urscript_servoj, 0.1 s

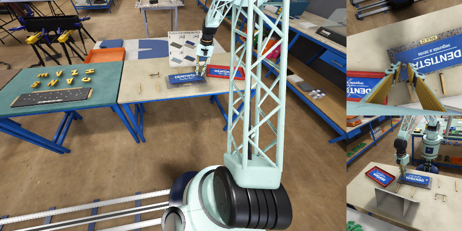R joints 11 48 84 0 48 12, 909 -167 953, 0 0 -100, 38 92 0, 26. Torso joints 146. Base. Camera 52 199 1565, 57 -9 -81, -15 -99 0
servoj([0.1886, 0.8432, 1.4596, 0.0028, 0.8394, 0.2037])
rq_move(217)
set_torso([0.146])
set_base([0.000, 0.000, 0.0000])

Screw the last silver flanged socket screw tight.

servoj([0.1884, 0.8436, 1.4590, 0.0021, 0.8404, -0.1545])
set_base([0.000, 0.000, -0.0001])
